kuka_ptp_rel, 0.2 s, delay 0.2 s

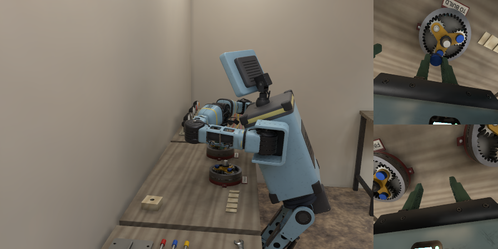R joints 107 57 -78 130 93 -98 65, 374 -232 150, 0 0 -100, -14 99 0, 60. L joints 115 2 -80 110 -84 98 -55, 313 -66 188, -1 0 -100, -27 96 0, 25. Torso joints 443. Base. Camera -66 1849 831, 28 -92 -26, -96 -29 -1

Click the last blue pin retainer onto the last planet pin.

R: PTP_REL {A1 0.01, A2 0.10, A3 0.03, A4 0.14, A5 0.02, A6 0.01, A7 0.04}
L: PTP_REL {A1 -3.09, A2 -1.23, A3 -4.71, A4 1.03, A5 -4.61, A6 -2.95, A7 4.83}
L: GRIP(0.0)
